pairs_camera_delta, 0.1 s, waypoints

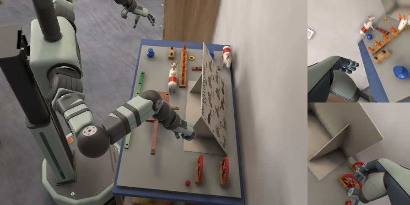R 112 130 1150, -2 62 78, 100 4 0, 24, tips 13 21 105, 20 57 105, 5 58 106, -9 34 56. L -52 -409 1588, 6 61 79, -99 16 -5, 81, tips 13 10 103, 18 -89 104, 3 -90 105, -11 -90 102. Base. Camera 1171, 2 -62 -78

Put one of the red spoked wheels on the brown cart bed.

R: position x=+53 y=+56 z=-2 rotation rx=+0.0 ry=+1.2 rz=+0.8 grip=+1 thumb thumb_x=+0 thumb_y=+0 thumb_z=+0 index index_x=+0 index_y=+0 index_z=+1 middle middle_x=+0 middle_y=+0 middle_z=+0 ring ring_x=+0 ring_y=+0 ring_z=-2 | L: position x=+0 y=-1 z=+1 | base forward=+1 left=+0 turn_left=+0.0
